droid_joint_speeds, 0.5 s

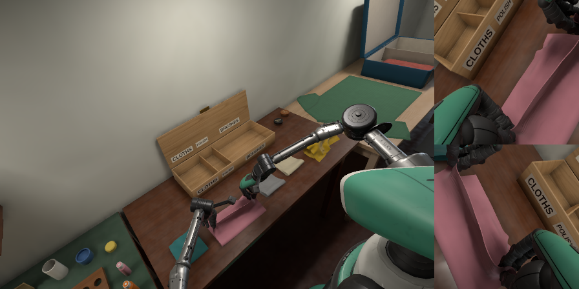R joints 113 30 -121 97 84 -47 43, 527 -60 865, -20 -11 -97, 86 45 -23, 0, tips 13 47 122, 22 54 125, 4 55 125, -12 49 122, -28 52 109. L joints 91 46 -94 94 76 -61 26, 547 144 866, -22 11 -97, -86 44 25, 0, tips 12 -41 125, 17 -50 125, 4 -49 126, -12 -47 122, -27 -49 110. Torso joints 236. Base. Camera 97 329 1692, 65 -40 -65, -62 -77 -15

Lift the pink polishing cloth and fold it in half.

[-0.14, -0.18, 0.04, -0.40, 0.28, -0.09, -0.35, 1.00, 0.000, 0.000, 0.000, 0.000, 0.000, 0.000, 0.000, 0.000, 0.000, 0.000, 0.000, 0.000, 0.000, 0.000, 0.000, 0.00, -0.26, -0.07, -0.44, 0.18, -0.04, -0.23, 1.00, 0.000, 0.000, 0.000, 0.000, 0.000, 0.000, 0.000, 0.000, 0.000, 0.000, 0.000, 0.000, 0.000, 0.000, 0.000, -0.003, 0.000, 0.000, 0.000]
